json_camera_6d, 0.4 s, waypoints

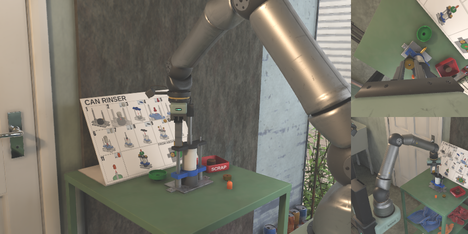R 9 72 1097, -1 98 20, 3 -20 98, 25. Camera 450, 1 -98 -20
{"arm": {"position": [0.009, 0.072, 1.097], "rotation": [-0.999, -0.015, 0.029, 0.031, -0.202, 0.979], "gripper": 0.025}}

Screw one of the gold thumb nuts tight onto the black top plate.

{"arm": {"position": [0.008, 0.072, 1.098], "rotation": [-0.949, -0.072, 0.308, 0.316, -0.189, 0.930], "gripper": 0.000}}
